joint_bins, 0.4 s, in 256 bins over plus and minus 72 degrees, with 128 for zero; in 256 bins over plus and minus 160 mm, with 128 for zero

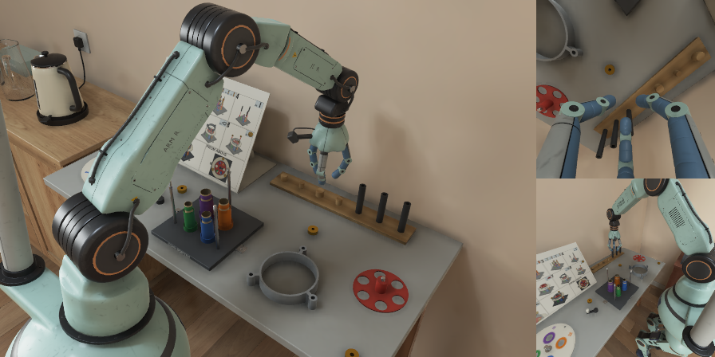R joints 10 32 85 2 56 -28, 540 -99 159, 0 1 -100, 96 28 0, 34, tips 0 -25 147, 22 13 147, -22 13 147. Torso joints 280. Base. Camera -310 -558 847, 64 48 -59, 61 -79 1

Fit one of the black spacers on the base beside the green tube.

134 154 82 128 149 112 62 128 128 128 128 128 128 128 128 128 128 128 128 128
